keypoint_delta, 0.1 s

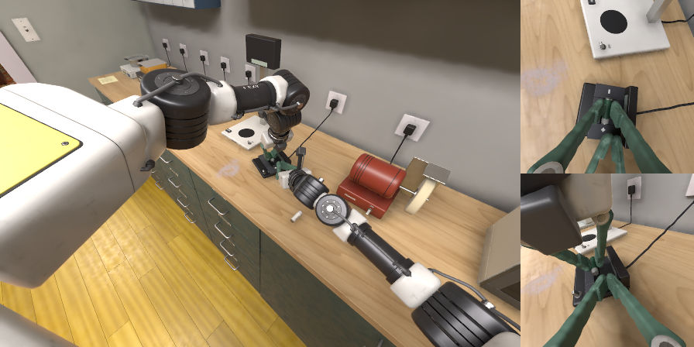R 80 524 590, -23 40 89, 97 0 25, 0. L 40 506 634, -11 89 44, 91 -8 40, 12. Camera 566, 0 69 72, 100 0 0

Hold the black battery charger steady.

R500503500500502500500502500 L500502500489501495511499505
